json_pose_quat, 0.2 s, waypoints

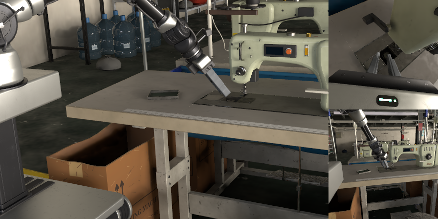R 357 694 790, 42 42 -81, 71 -71 0, 28. Camera 1083 -987 1299, -48 83 -30, 87 48 -6
{"arm": {"position": [0.357, 0.694, 0.790], "rotation": [0.119, -0.879, -0.363, -0.286], "gripper": 0.028}}

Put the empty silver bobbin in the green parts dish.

{"arm": {"position": [0.379, 0.692, 0.789], "rotation": [0.120, -0.878, -0.364, -0.287]}}
